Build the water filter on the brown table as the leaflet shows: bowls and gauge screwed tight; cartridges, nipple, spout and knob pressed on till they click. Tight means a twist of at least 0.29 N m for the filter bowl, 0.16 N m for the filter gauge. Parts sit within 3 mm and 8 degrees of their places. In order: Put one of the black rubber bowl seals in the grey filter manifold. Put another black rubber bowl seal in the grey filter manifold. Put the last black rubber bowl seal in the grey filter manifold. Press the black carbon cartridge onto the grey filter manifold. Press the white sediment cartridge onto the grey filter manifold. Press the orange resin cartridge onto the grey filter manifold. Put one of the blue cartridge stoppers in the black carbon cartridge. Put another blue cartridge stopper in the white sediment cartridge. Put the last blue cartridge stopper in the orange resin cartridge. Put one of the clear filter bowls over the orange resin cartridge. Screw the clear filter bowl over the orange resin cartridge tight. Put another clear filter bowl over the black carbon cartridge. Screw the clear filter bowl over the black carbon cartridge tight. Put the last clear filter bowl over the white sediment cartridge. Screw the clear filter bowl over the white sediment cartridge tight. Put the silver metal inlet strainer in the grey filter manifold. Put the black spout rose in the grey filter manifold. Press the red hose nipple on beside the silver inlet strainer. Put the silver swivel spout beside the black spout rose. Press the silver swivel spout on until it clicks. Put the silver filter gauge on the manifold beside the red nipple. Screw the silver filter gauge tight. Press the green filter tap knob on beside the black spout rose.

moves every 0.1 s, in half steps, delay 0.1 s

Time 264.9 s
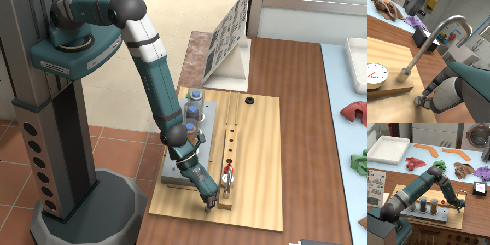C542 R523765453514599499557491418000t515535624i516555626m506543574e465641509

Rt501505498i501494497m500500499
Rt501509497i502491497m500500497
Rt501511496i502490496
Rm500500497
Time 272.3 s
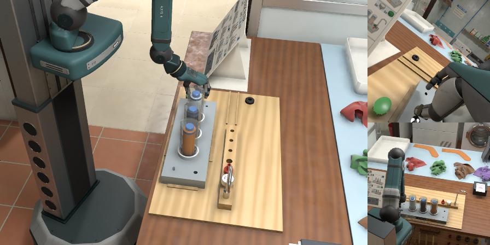C542 R521756571510599511598492485033t515514625i516578625m506544570e478620566

R601502529500494504500t500499500m500499503
R601502529500494504500
R603504530500494504500m500500501
R602506527500496504500
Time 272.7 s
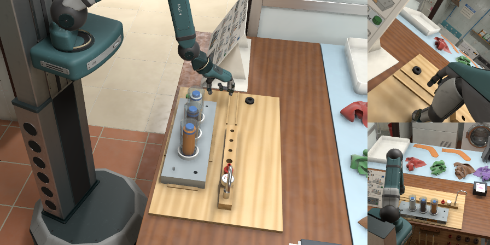C542 R542757577506599511599496490040t515509624i515585626m506543574e481623570

R599508528500496504500
R593512527501496503500
R576522521
R552526514500498500500
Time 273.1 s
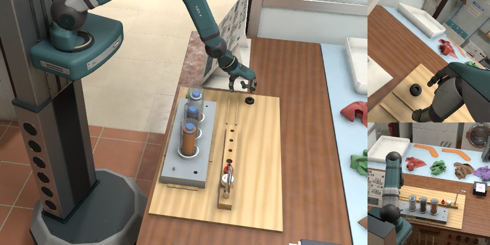C542 R563759583501599511600500493040t515509624i515585626m506544574e487633572

R526518506
hold
R500500500
hold
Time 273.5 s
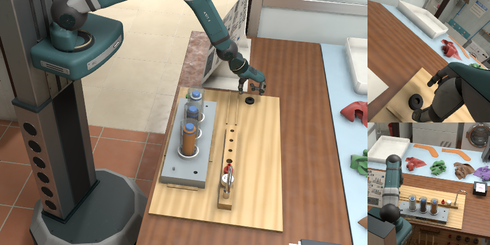C542 R570763585501599511600500494040t515509624i515585626m506544574e490639573

R500504500t500505500i500496500
R502520501
R501536503
R499544502499500502500t500504500i500496500
